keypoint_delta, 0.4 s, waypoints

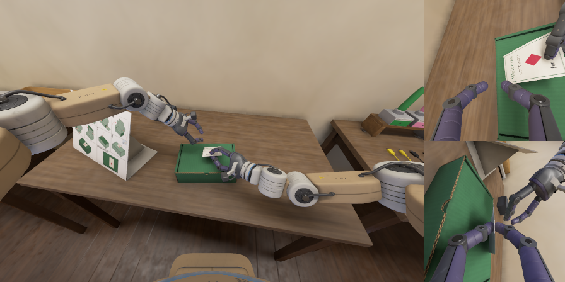R 4 427 360, -71 27 65, 0 -92 38, 0, tips 0 -7 145, 0 6 146. L -50 411 456, 59 76 26, 1 31 -95, 20, tips 0 19 146, 0 -18 147. Base. Head 0 44. Camera 559, 0 70 72, 100 0 0

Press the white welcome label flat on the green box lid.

R500512495500501500500501500t500506498i500491496 L501500500499503499498499508t500499500i500499500 B500500500
